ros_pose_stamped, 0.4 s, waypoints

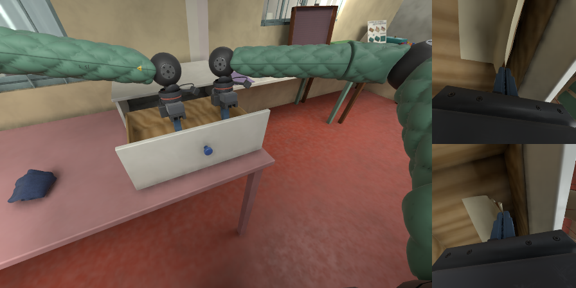R 672 -127 136, -17 -5 -99, -95 -27 17, 2. L 622 45 136, -17 -5 -98, -95 -27 17, 1. Base. Camera 147 -13 494, 75 -11 -66, -15 -99 0
right_pose: {position: {x: 0.6719, y: -0.1274, z: 0.1359}, orientation: {x: 0.796, y: -0.599, z: -0.051, w: 0.070}}
right_gripper: {position: 0.0016}
left_pose: {position: {x: 0.6221, y: 0.0449, z: 0.1362}, orientation: {x: 0.796, y: -0.599, z: -0.052, w: 0.070}}
left_gripper: {position: 0.0015}
base: {forward: 0.0000, left: 0.0000, turn_left: 0.000}

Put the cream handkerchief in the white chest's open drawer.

right_pose: {position: {x: 0.7281, y: -0.1157, z: 0.0846}, orientation: {x: 0.792, y: -0.601, z: -0.068, w: 0.089}}
right_gripper: {position: 0.0000}
left_pose: {position: {x: 0.6834, y: 0.0563, z: 0.0849}, orientation: {x: 0.794, y: -0.597, z: -0.068, w: 0.090}}
left_gripper: {position: 0.0000}
base: {forward: 0.0000, left: 0.0001, turn_left: 0.000}
